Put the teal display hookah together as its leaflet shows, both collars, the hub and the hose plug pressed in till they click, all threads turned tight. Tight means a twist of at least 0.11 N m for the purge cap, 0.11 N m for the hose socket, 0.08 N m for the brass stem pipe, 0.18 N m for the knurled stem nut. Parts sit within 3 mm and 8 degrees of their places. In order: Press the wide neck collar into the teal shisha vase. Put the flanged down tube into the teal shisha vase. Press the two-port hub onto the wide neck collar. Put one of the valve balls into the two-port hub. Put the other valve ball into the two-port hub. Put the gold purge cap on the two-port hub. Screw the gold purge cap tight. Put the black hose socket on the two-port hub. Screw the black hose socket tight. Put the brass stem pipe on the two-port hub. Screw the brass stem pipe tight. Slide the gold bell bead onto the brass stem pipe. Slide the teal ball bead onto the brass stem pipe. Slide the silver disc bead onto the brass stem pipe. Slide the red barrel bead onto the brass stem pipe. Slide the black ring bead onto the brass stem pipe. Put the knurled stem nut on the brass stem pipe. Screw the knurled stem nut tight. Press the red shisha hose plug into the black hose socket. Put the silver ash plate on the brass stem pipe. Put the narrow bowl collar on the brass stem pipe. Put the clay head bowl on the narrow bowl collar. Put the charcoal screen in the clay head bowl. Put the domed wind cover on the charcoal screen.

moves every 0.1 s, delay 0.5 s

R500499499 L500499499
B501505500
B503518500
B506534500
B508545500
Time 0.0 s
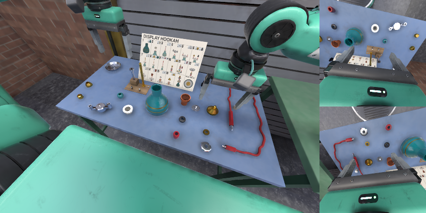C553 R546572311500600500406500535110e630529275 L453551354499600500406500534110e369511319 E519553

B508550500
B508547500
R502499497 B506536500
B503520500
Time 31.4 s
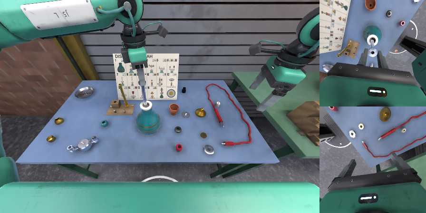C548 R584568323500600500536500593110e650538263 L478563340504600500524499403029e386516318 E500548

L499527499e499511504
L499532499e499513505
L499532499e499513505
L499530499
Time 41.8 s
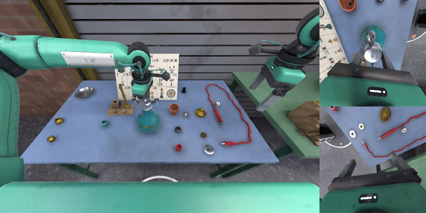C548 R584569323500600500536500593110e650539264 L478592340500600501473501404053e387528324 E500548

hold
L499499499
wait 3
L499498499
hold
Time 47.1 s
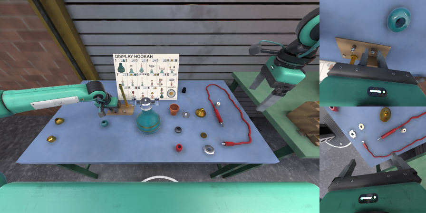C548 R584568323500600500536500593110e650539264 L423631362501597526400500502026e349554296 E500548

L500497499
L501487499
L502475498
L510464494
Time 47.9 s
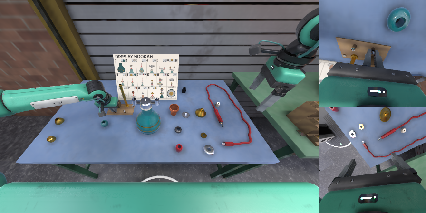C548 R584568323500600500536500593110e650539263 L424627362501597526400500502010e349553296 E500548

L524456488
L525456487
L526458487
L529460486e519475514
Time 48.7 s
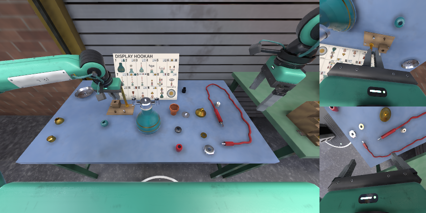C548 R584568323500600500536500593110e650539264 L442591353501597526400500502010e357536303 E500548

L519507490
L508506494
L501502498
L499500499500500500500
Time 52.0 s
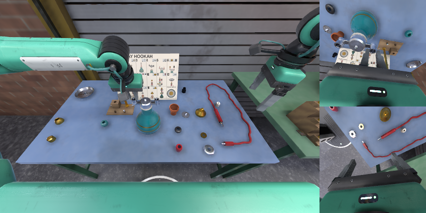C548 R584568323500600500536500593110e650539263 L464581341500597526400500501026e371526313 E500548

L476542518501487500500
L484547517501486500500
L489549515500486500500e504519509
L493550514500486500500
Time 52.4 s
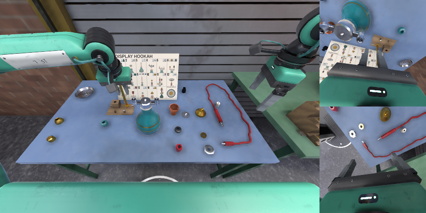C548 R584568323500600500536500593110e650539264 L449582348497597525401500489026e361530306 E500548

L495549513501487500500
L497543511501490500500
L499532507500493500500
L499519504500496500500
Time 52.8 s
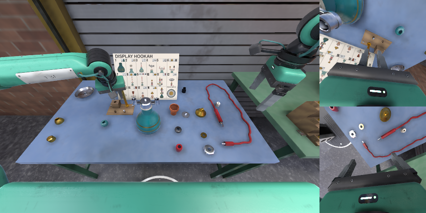C548 R584568323500600500536500593110e650539264 L440600356492597524405500470026e359540307 E500548

L500508501501498500500
hold
hold
hold
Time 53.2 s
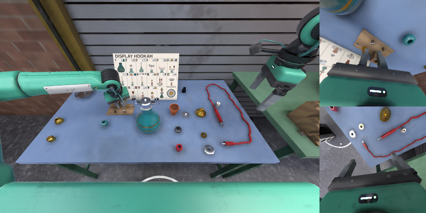C548 R584568323500600500536500593110e650539263 L438620361488597523411500454026e362548311 E500548

L499506499
L499514499
L500517499
L500513499
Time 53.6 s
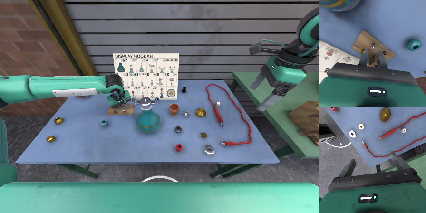C548 R584568323500600500536500593110e650539264 L438624362487597523413500451026e363549312 E500548

L500507499
hold
hold
L500499499500500500474
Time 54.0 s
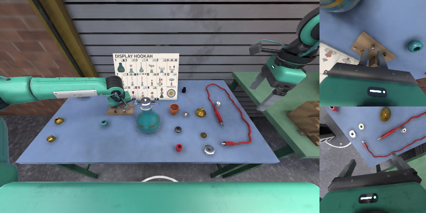C548 R584568323500600500536500593110e650539264 L438627362487597523413500451026e363551312 E500548

hold
hold
L499499499
L499497499
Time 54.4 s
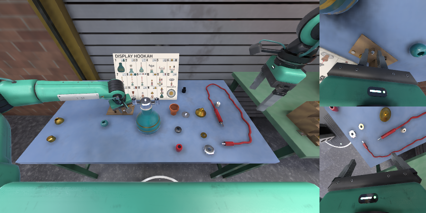C548 R584568323500600500536500593110e650539264 L438630362487597523413500451026e363552312 E500548

L499485499e501490500
L499471499
L499457497
L498448494
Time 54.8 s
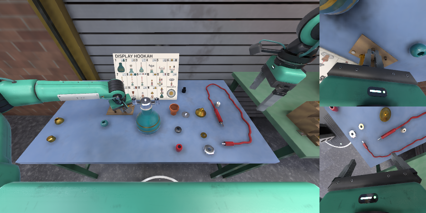C548 R584568323500600500536500593110e650539264 L438630362487597523413500451010e363552312 E500548

L498443494
L498444494
L499444494e498475492
L501445493e502474494
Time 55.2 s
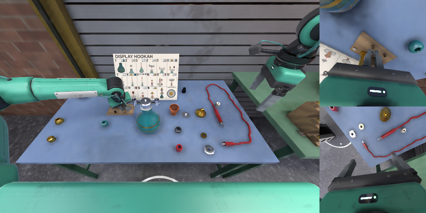C548 R584569323500600500536500593110e650539263 L438623361487597523413500451010e362547311 E500548

L508446491e507476499
L516448489e513475504
L529459487e521475511
L541470486e529477518
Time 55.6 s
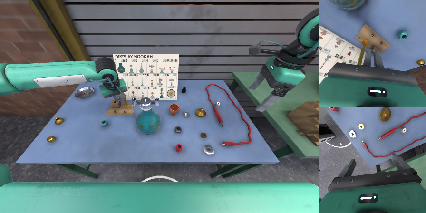C548 R584569323500600500536500593110e650539264 L437599359487597523413500451010e360537307 E500548

L549485485500501500500e537483524
L551496485e540487525
L553504484e543490526
L552508484e545493525
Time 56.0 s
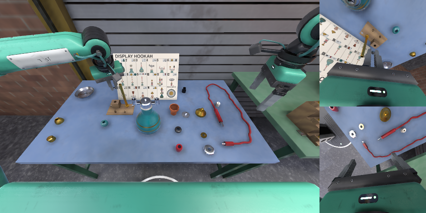C548 R584568323500600500536500593110e650539264 L442577356487597523413500451010e365526308 E500548

L550513483e545497523
L547516483e543500520
L536515486
L523511490
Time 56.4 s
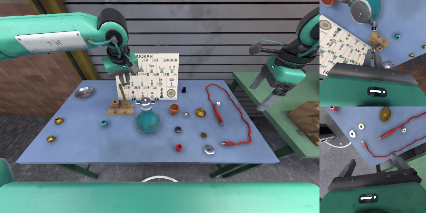C548 R584568323500600500536500593110e650539264 L463571349487596523412500452010e382519318 E500548

L510506495
L502502498
hold
hold
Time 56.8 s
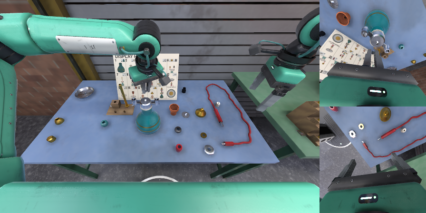C548 R584568323500600500536500593110e650539264 L483577343487596523412500452010e399518326 E500548

L505500497
L510502496
L508505497
L502506499
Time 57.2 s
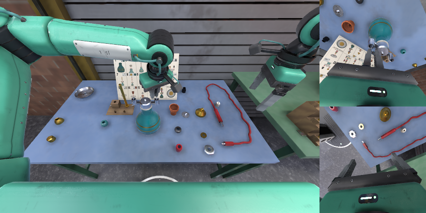C548 R584568323500600500536500593110e650539264 L488580341487597523412500452010e402519327 E500548

L499504499
hold
L499499499499500500500
L499499499
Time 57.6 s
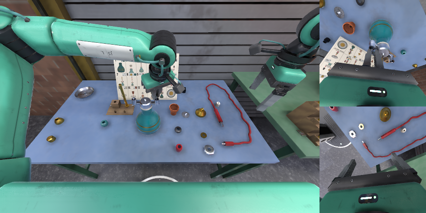C548 R584568323500600500536500593110e650539264 L490581340487596523412500452010e405519328 E500548

hold
R500500501500500500460 L499500499501500500510
R503504511500500500460 L499499499501500500509
R506510523500501500460 L499499499500500500500
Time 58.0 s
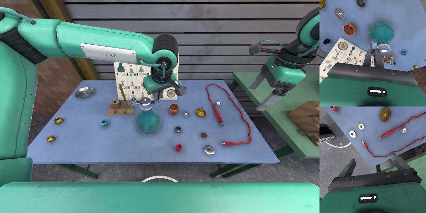C548 R584568323500600500536500593110e650539264 L491582340487597523412500452010e405520328 E500548

R510516536500502500479
R513519544 L498498499500499500536
R514521547501502500500 L493489499500497500500
R514521547501502500500e491500522 L486480498500493499500
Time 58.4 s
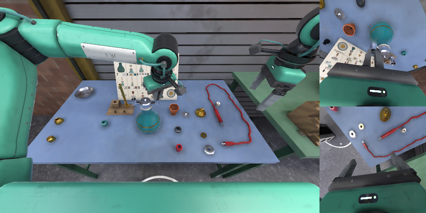C548 R584569324500600500536500593087e650539264 L491582340487597523412500452020e406520328 E500548

R512521548501502500500e488496525 L470483498499484499500
R509522548501502499500 L454493498498474499500
R503523549501502499500 L445499498498469498500e457501481
R497524548501503500500 L444500497498469498500e455502478
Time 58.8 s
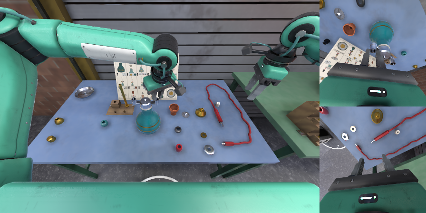C548 R590576340500600499538501593055e647540272 L490582340487597522413499451034e405519327 E500548

R489525546501503500500 L444503495499470498500e454506476
R483525545501502500500 L445506494499471498500e455511475
R475524542501502500500 L447509493499472498500e457513474
R469524538501503500500 L450511492499473498500e461514473
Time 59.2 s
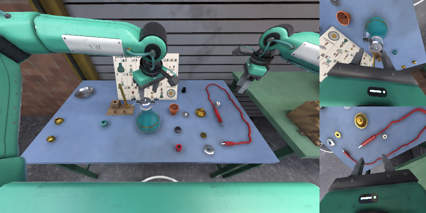C548 R595586360500600499541501591055e642539283 L476577340483597516430500429055e390517321 E500548

R462523533 L455513491499472498500
R458521529501502499500 L458513491500470498500
R455519527501502500500 L458515490500468498500
R454519523501502500500 L457517489500468498500
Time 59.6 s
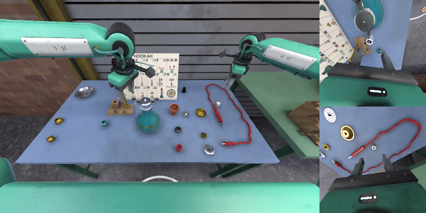C548 R591597380499600499544501590055e631541299 L453578338482598507467500405055e371521310 E500548

R452519522501502500500 L457518488501469498500e470518464
R452519522501502500500 L456520488501469498500
R454518521501502500500 L455521488502469498500
R456517520501502500500 L454522488502468499500
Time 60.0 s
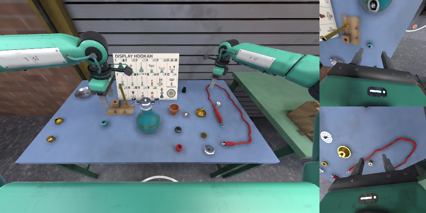C548 R575607394500600499547501588055e617545314 L434584335484599498510500401055e355528298 E500548

R464514516501502500500 L453522487502468499500
R476510510 L454522488502469499500
R488504505 L454522488502469499500
L455522488502468499500
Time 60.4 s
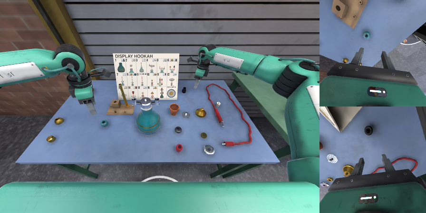C548 R556616404500600499550501587055e600550326 L415593331490599493554499416055e342538281 E500548

L454522488503468500500
L454522488503469500500
L454522488503469500500
L454522489503468501500
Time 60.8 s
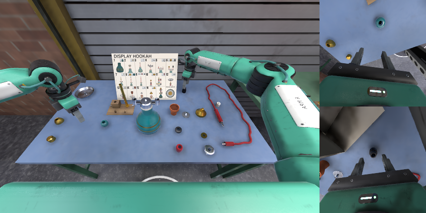C548 R543621411500600500551500586055e588553331 L396603326496600493586500449055e334549260 E500548

L454521489502469501500e502514467
L456520489502470501500e503515473
L465516491502476501500
L475511493502483502500
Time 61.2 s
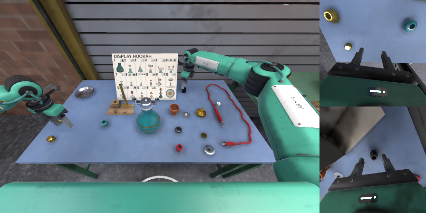C548 R543621411500600500551500586055e588553331 L375613322501600495600499494055e331558240 E500548

L488505496501492501500
L497500499
L500499500500500501500
hold
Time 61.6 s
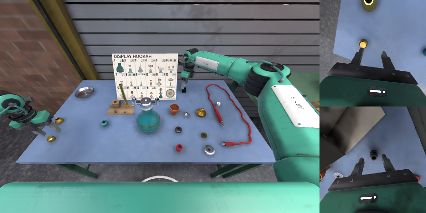C548 R543621412500600500551500586055e588553331 L356623318501600499592499539055e332564228 E500548

L501498499
hold
hold
R502499499 L502499499
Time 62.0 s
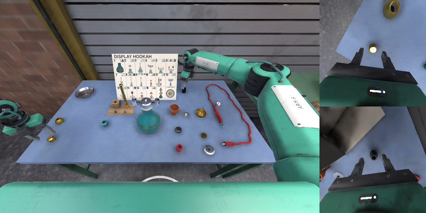C548 R543622412500600500551500586055e588553331 L351625317501600500588500548055e332564226 E500548

L503498499
R502499499
hold
hold
hold
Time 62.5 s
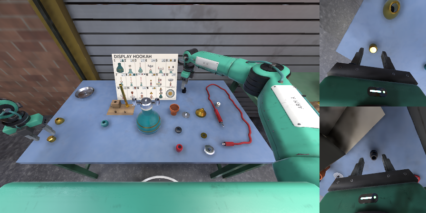C548 R543622412500600500551500586055e588553331 L351625317500600500588500548055e332564226 E500548

L501507499
L500515499
L500517499
L501513499
L501507499
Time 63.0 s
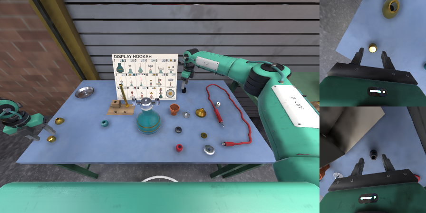C548 R543622412500600500551500586055e588553331 L352625317500600500588500548055e332564226 E500548

hold
hold
L501498499500500500460
L501498499500500500460
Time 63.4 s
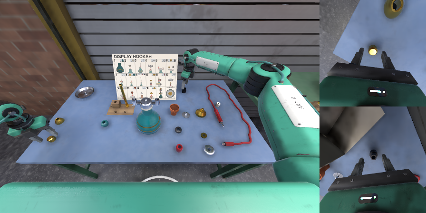C548 R543622412500600500551500586055e588553331 L352631316500600500588500548055e332563227 E500548

L501499500500500500460
L500499500501500500468
L501497499
L503486499500499500500
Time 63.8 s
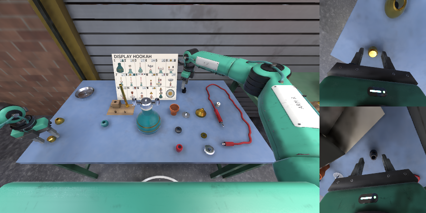C548 R543622412500600500551500586055e588553331 L352632316500600500588500548055e332563227 E500548

L507473501
L522467504500496500500
L537467506500492500500
L544468508500491500500
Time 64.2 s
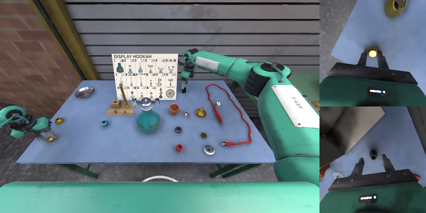C548 R543622412500600500551500586055e588553331 L352632316500600500588500548030e332563226 E500548

L546468509500491500500
L545468509500491500500
L545467509500490499500
L545468508499490499500
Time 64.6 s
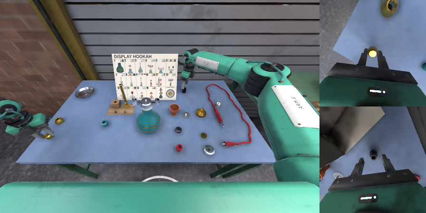C548 R543621412500600500551500586055e588553331 L358622318500600500585500552030e332562230 E500548

L546468508499491500500
L545468509500491500500e506476541
L546468509500491500500
L545468508500490500500
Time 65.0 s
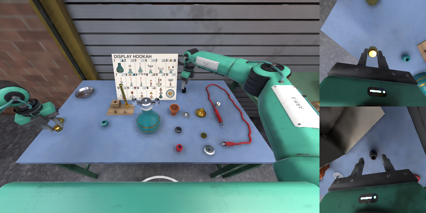C548 R543622411500600500551500586055e588553331 L377609321499600500577500564030e331557242 E500548

L546468508500490499500
L546469509500491499500
L547471509500491500500e522468542
L549474509500490500500e525467541
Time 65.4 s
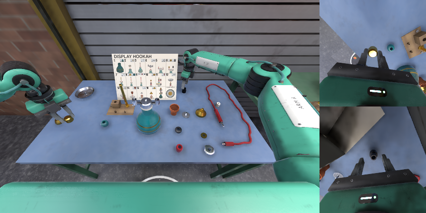C548 R543621411500600500551500586055e588553331 L396595325500600500567500574030e334546260 E500548

L550476509500489499500e530468540
L551480509500489499500
L552485510500489500500
L554490510501490500500
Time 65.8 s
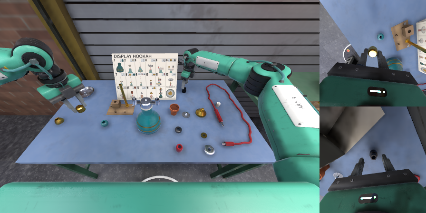C548 R543621411500600500551500586055e588553331 L415582329500600500556500583030e342534277 E500548

L554495510501491499500
L553502510500491499500e542483534
L549507509500491499500
L539508507500493500500
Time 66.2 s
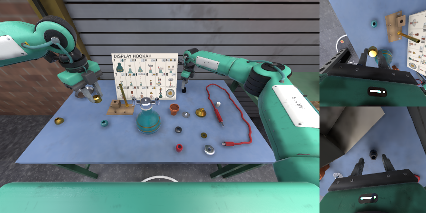C548 R543621411500600500551500586055e588553330 L436573333500600500542501591030e356521294 E500548

L527507505500495500500
L513503502
hold
L499499499
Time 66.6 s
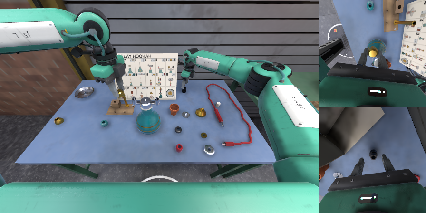C548 R543621411500600500551500586055e588553330 L459572337500600499529501596030e374513308 E500548

hold
hold
hold
L500500499
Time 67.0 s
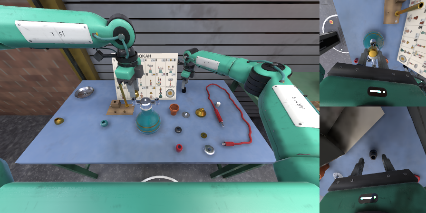C548 R543621411500600500551500586055e588553330 L468575339500600499523501597030e380512312 E500548

L499500499
hold
hold
hold
L497503499
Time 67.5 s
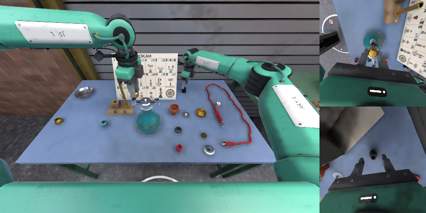C548 R543621411500600500551500586055e588553330 L468575339500600500523500597030e380512312 E500548

L494506500
L493507500
L494506500
L497506500
L499507500
